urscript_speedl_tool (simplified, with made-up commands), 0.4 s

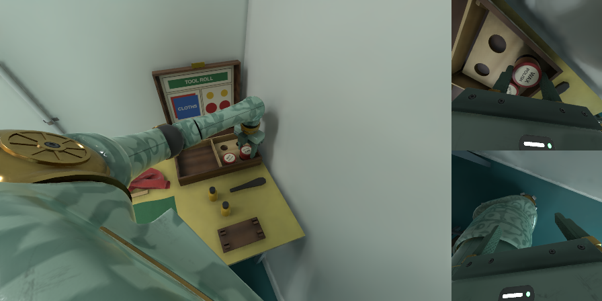R 228 782 -110, 0 100 0, 75 0 -66, 110. L 86 553 484, 0 100 0, 71 0 -71, 54. Base. Head 41 49. Camera 1388, 0 75 66, 100 0 0

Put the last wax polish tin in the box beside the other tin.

right: speedl(in_tool([0.000, 0.000, 0.000, 0.00, 0.00, 0.00]), a=5)
right: rq_move(0)
left: speedl(in_tool([0.001, 0.003, 0.014, 0.00, 0.00, 0.00]), a=5)
left: rq_move(143)
set_base([0.000, 0.000, 0.000])
set_head([0.00, 0.00])
